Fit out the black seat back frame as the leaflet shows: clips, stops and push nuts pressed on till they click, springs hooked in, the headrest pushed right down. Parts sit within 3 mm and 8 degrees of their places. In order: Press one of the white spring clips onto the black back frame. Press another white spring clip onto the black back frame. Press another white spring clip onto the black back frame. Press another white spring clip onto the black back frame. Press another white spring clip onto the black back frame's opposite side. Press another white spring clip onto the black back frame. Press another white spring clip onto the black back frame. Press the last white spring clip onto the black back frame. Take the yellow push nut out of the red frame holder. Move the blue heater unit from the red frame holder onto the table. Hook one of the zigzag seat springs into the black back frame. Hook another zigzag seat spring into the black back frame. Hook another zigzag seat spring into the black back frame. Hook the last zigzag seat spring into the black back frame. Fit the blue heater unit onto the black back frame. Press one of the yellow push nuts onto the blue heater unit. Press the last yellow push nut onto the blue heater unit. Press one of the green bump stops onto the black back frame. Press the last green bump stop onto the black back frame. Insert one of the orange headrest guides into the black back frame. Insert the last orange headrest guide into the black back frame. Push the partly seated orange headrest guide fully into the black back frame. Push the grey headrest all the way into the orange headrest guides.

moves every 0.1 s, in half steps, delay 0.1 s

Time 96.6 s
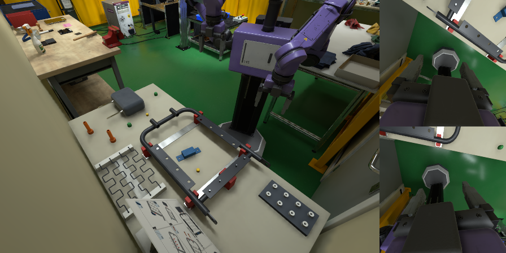C547 R523598462500600500412500547094e502552542 L578623387500600500412500547094e636548444

hold
R500494500 L500494500
R500480500e500482500 L500480500e500482500
R500462500e502464500 L500462500e500464500
R502446500e502448500 L500446500e500448500
R502440500e502442500 L500440502e500444500
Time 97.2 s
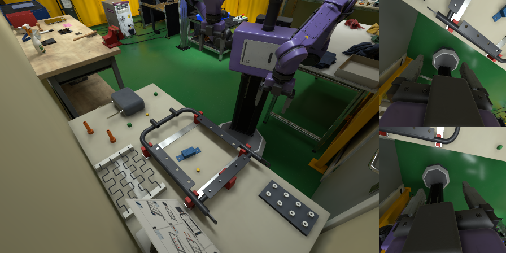C547 R523595462500600500412500547094e503550542 L578620387500600500412500547094e636545445

R502444500e500444500 L500446502e500444500
R500460500e496456500 L500460500e500454498
Le498472498
hold
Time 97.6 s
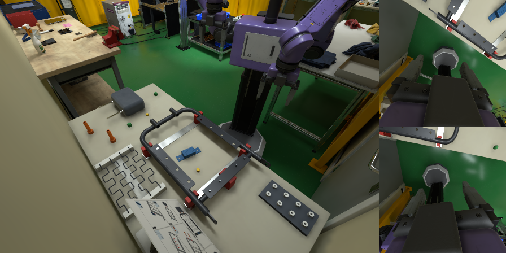C547 R523586462500600500412500547094e503541542 L578611387500600500412500547094e636536445

hold
hold
hold
hold
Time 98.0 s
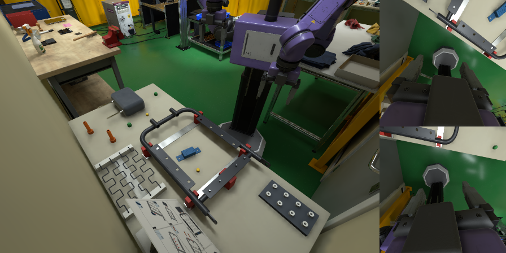C547 R523585462500600500412500547094e502540542 L578610387500600500412500547094e636535444

B506500494
B519500483
B534499468
R491504493 L491506493 B547498456
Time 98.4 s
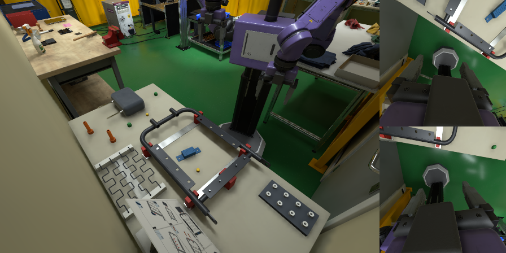C547 R521585461500600499413500549094e501540542 L574609385499600499413500550094e634535442

B557497447
B564497442
B566496439
B565496440
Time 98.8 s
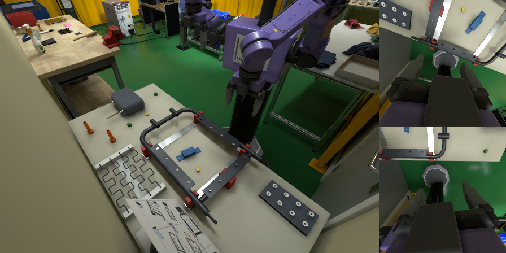C547 R496586454500600500423500564094e491540538 L535610370500600500423500564094e603535415

B560497445
B551498455
B538499465
B524499477
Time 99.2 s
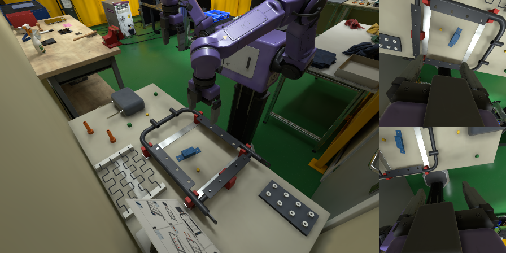C547 R477586452500600500431500573094e485540536 L506611364500600500431500573094e582535402

R510496505 L510494505
hold
hold
hold
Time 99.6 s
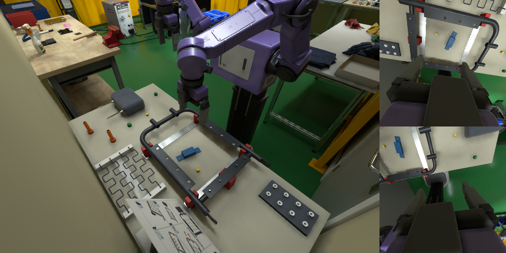C547 R474585453500600500433500574094e482540536 L500610364500600500433500575094e574535398

hold
L496502498
hold
hold
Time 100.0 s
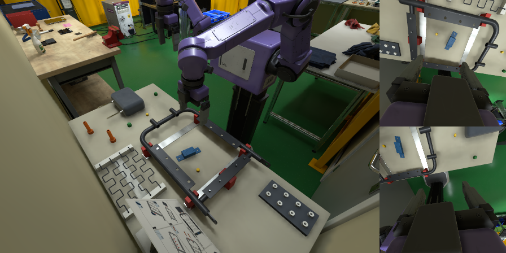C547 R474586453500600500433500574094e482540536 L500610364500600500433500575094e575535398

R504498500
hold
hold
hold
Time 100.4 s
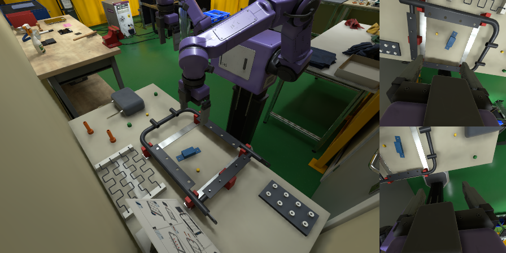C547 R475585453500600500433500575094e482540536 L501610364500600500433500575094e575535398

hold
hold
L509502495
L520506486500498498500e514500483
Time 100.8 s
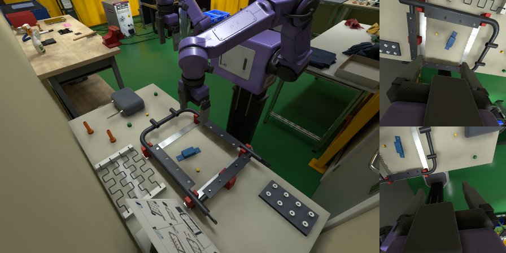C547 R475585453500600500433500575094e482540536 L501610364500600500433500575094e575535398

L539514472502496496500e528502469
L559520458503494492500e542504450
L580530446503494490500e557508438
L597540440503496490500e573516423
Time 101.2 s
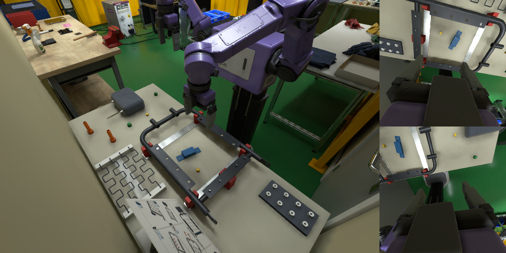C547 R474585453500600500433500575094e482540536 L507612359502600501432501573094e578535394

L609552439505496490500e587524417
L617562442505498490500e598536412
L618570448e606548411
L613576458503502494500e612562416
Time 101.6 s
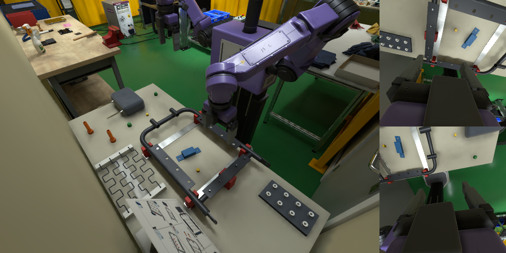C547 R474585453500600500433500575094e482540536 L525621349507600504430502572094e592538381

L604578467e613572422
L593578478500504500500e610582431
L578574486498504504500e607586443
L563568493495506508500e597588456
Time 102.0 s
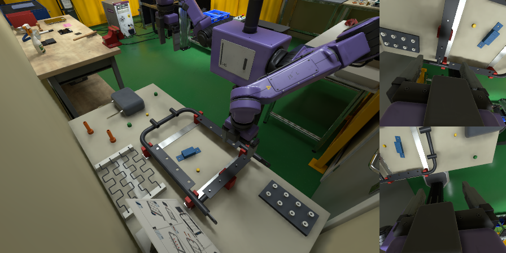C547 R475585453500600500433500575094e482540536 L542634344508600505431502573094e610549367

L549560497495504510500e586582469
L536550502495504510500e573576478
L526538505495502510500e558566486
L518528504495502508500e543552491
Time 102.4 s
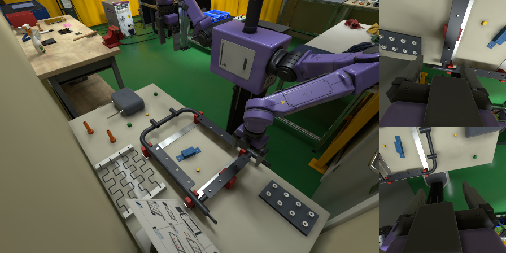C547 R475585453500600500433500575094e482540536 L550643344503600502433501574094e625563361

L510518503e529534495
Le514516498
hold
hold
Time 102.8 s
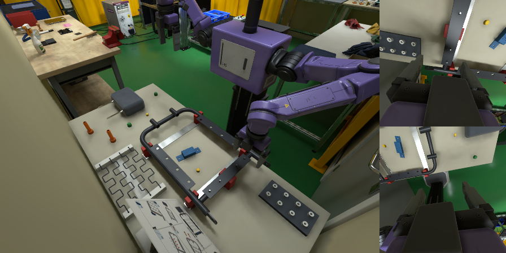C547 R475585453500600500433500575094e482540536 L552646344500600500434500575094e631570360

hold
R495514511e485516512 L513508495
R487530525e465538526 L527518489
R475558550e440574548 L550534481
R464580569e426610566 L569548475500500500460e571594510
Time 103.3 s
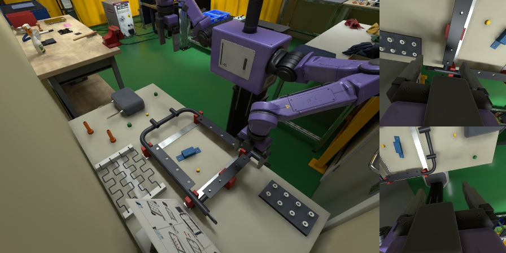C547 R474587454500600500433500574094e480542537 L553647343500600500434500575094e633572360

R455602586e423646578 L586562467500500500460e590652520
R449614595e435672583 L598576464500502500460e592694538
R447620601e460678586 L605586459500500500484e582688557
R447620601e491672585 L609592460e569656572
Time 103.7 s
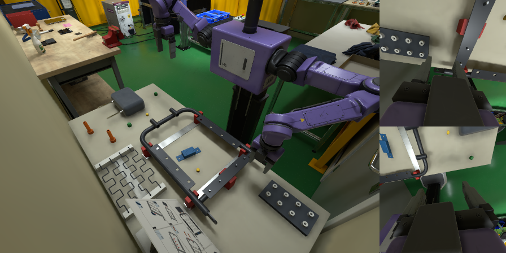C547 R467602466500600499433501574094e468563549 L565656339499600500434499575047e646593363

R449616597 L599590462e549612568
R454606590 L582584471e534582558
R464584571 L554570480
R474560552 L534556488
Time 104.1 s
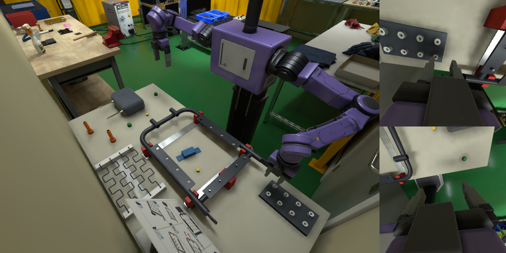C547 R458623484500600499433501575094e470595565 L583672332499600500434499575040e656617375

R485534529 L515534494
R493516513
hold
hold
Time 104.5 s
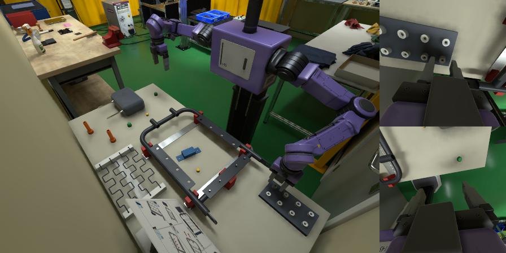C547 R455629489500600499433501575094e472601567 L585678331500600500434500575040e656619376

hold
L504510502
L506518505
R500500500 L505528507
L504530504
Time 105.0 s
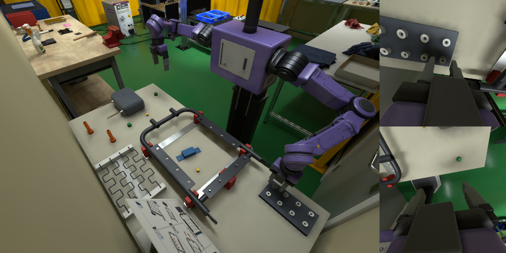C547 R455629489500600500433500574094e472601567 L586679331500600500434500575040e656619377

L502530500
L500526500e498510502
hold
L500508500500500500460
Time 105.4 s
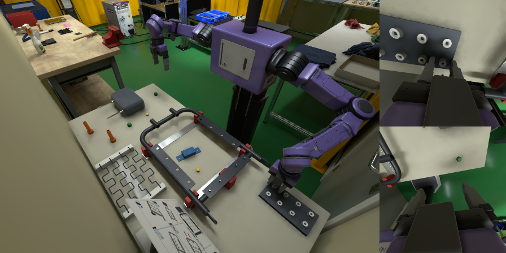C547 R455629489500600500433500574094e472601567 L586684332500600500434500575040e656620377

hold
hold
hold
L500498500
L500484500
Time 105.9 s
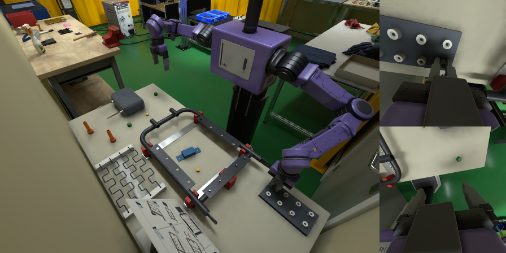C547 R455629489500600500433500574094e472601567 L586685332500600500434500575017e656621377

L498464504
L486440519
L468422537500502500500e499476488
L445418564500506500500e492466477
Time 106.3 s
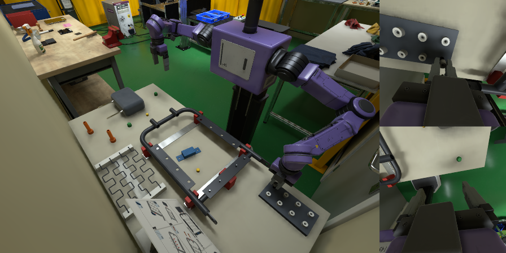C547 R455629489500600500433500574094e472601567 L585679333500600500434500575017e657620377

L426422587500508500500e480450462
L412432603500510500500e470424446
L406442610500510500500e455398435
L403450616502510500500e434364426
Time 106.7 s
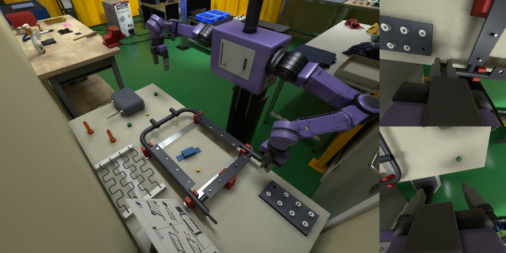C547 R455629489500600500433500575094e472601567 L571665349500600499438501578017e653608369

L403456618502510500500e407336430
L403462618502510500500e382328441
L400468620502510502500e364344457
L398472622502510502500e348368473
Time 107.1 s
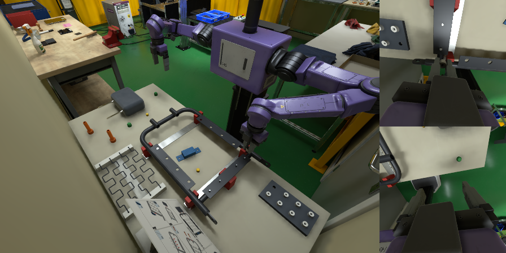C547 R455629489500600500433500574094e472601567 L558659365501600499442502581017e641587360

L398476624504510502500e340392489
L398480624504510502500e337414502
L398482624504510502500e337432515
L396486624502510502500e338448527
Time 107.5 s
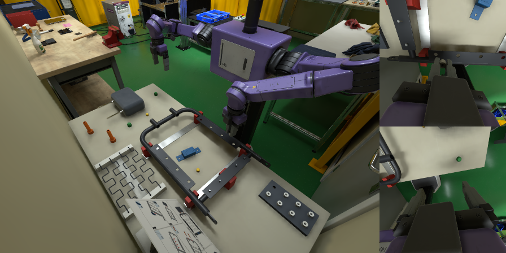C547 R455629489500600500433500574094e472601566 L541655385501600499446502584017e615567357

L396490624502510502500e339462539
L396500626502510502500e342476549
L398508622504510502500e349490558
L405524612504508502500e363506558
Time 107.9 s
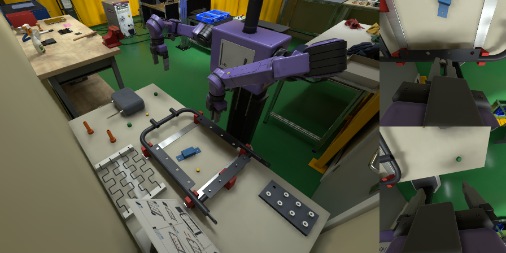C547 R455629489500600500433500575094e472601566 L525654404501600499451502587017e588559363

L419538596502508502500e382520554
L445546566
L466544539
L484530516
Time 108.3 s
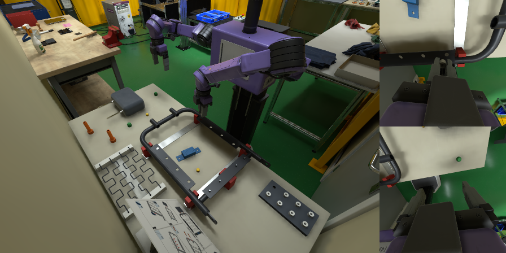C547 R455629489500600500433500575094e472601566 L512661420501600499455501589017e565562373

hold
hold
hold
hold
L500516500
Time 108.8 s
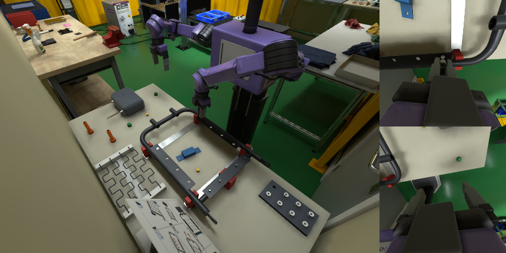C547 R455629489500600500433500574094e472601567 L511663420500600500455501589017e564563373

L500530500502500500500
L500538500
L500536500e486522497
L500532500e488520497
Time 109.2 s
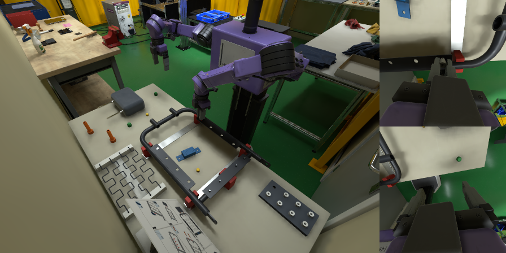C547 R455629489500600500433500575094e472601567 L511667420500600500455500589017e562564373

L500530500e488520497
L500520500
hold
hold
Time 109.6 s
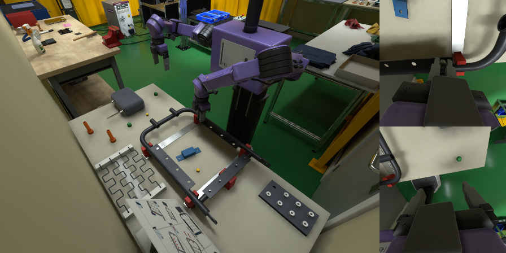C547 R456629489500600500433500574094e472601567 L511670421500600500455500589017e561567373

hold
L500508500
L500502500
L500498500
L500496500
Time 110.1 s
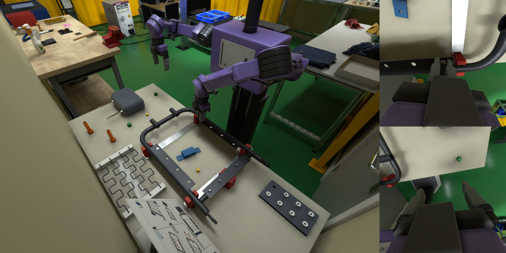C547 R455629489500600500433500574094e472601567 L511670421500600500455500589017e561567373

hold
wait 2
L500498500
L500498500500500500523
hold
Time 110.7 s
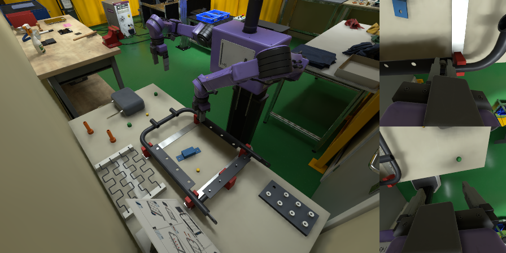C547 R455629489500600500433500575094e472601567 L511670421500600500455500589017e561567373

hold
hold
L502498500
L502484500
L502466496
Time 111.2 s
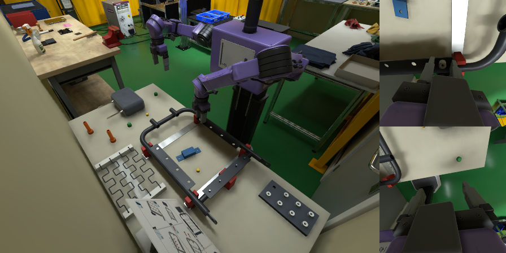C547 R455629489500600500433500574094e472601567 L511670421500600500455500589040e561567373

L512446485e538472486
L528434467500498500500e563466475
L555436436500496500500e595468456
L576448408500494500500e625476445
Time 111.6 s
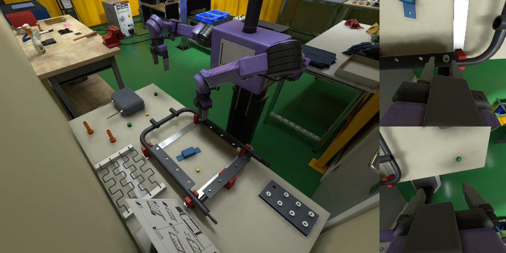C547 R455629489500600500433500574094e472601567 L513661418500600500454500589040e566563371

L592466389500492500500e643490439
L601480380500492498500e655506444
L604492378500490498500e660522453
L604498378498492498500e665536464
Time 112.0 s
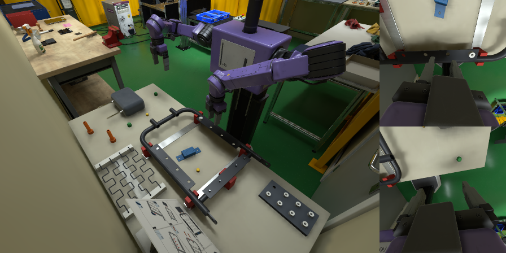C547 R455629489500600500433500574094e472601567 L528655400499600501451499587040e588560362

L603504380498490498500e668552474
L604508378498492498500
L606512379498490498500
L606516377498492498500e661604517
